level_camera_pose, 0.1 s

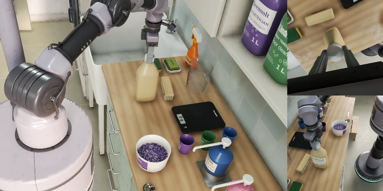R 97 844 1148, 0 100 0, 3 0 -100, 42. Camera 1090, 6 68 73, 100 -8 0
R524711537500600500503500400042

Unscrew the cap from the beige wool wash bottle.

R524709537501600500528500404032
